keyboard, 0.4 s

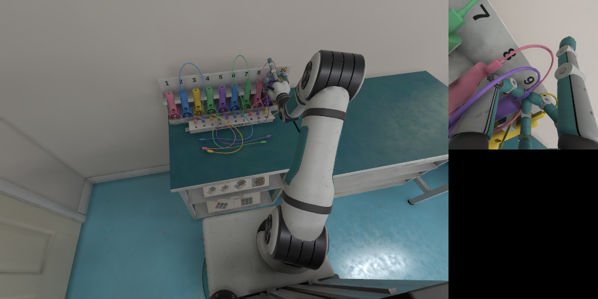R 242 568 824, -14 -1 99, 99 -4 14, 10, tips 0 -12 133, 95 -31 143, 11 10 133, -2 12 132, -97 -32 142. Base. Head -10 56. Camera 756, 0 83 56, 100 0 0

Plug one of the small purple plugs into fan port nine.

> d1 r12 w1 x10 thumb 0 -4 4 middle 2 3 2 ring -2 2 3 little -4 -2 -3
